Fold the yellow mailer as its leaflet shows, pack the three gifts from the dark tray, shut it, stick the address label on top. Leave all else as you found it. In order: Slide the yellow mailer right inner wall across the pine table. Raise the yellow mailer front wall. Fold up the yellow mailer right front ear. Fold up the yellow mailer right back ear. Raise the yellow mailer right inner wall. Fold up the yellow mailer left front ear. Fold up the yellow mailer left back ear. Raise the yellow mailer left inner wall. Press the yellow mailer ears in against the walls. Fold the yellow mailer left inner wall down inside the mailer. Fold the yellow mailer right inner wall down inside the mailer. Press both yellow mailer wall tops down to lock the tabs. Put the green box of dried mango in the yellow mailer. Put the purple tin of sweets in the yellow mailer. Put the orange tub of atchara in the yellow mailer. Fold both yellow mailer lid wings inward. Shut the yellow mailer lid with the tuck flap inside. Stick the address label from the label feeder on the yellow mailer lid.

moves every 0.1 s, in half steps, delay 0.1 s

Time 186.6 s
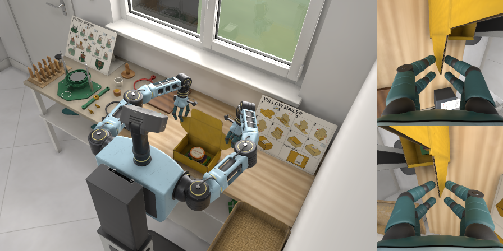C546 R567826536478597486560525576013t519485631i519515631m481514631r481485631e567765468 L500826580494597474449475418011t518513631i519485631m481484631r481516631e443768546

Rt500505500i500495500m500494500r500505500 Lt500494499i500505499m500504500r500496500
Rt500505500i500495500m500494500r500505500 Lt500494500i500505500m500504501r500496501
Rt500505500i500495500m500494500r500505500 Li500505500m500504500r500496500
Rt500505500i500499500r500505500 Lt501500500i500499500m500505500r500495500
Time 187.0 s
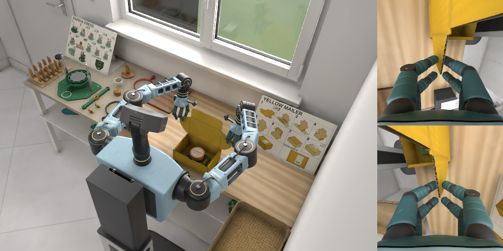C546 R567826536478597486560525576004t519491631i519511631m481509631r481490631e567765468 L500826580494597474449475418001t518507631i519490631m481488631r481512631e443768546

Rt500501500r500505500 Lm500506500r500494500
Rt500507496i500487494m500489494r500510495 L497500497t500501499i500500499
Rt500514492i500475487m500478487r500521488 Lt500497499i500503499m500501499r500499499
Rt500520488i500468479m500470479r500529480 Lt500490496i500515494m500511494r500489494
